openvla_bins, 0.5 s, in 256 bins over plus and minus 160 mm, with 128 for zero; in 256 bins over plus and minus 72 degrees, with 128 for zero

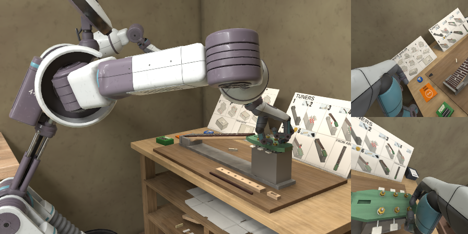R 354 98 1275, 11 97 22, 99 -11 -3, 6, tips 22 39 133, 26 77 135, 9 54 88. L -74 -215 1881, 4 97 23, -94 12 -33, 42, tips 22 -16 147, 21 -101 148, 9 -55 93. Base. Camera 566, -4 -97 -23

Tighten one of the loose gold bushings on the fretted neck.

127 118 128 128 121 126 12 129 128 128 128 128 128 128 128 130 128 128 128 128 128 128 89 128 128 128 128 128 128 128 128 128 128 128 128
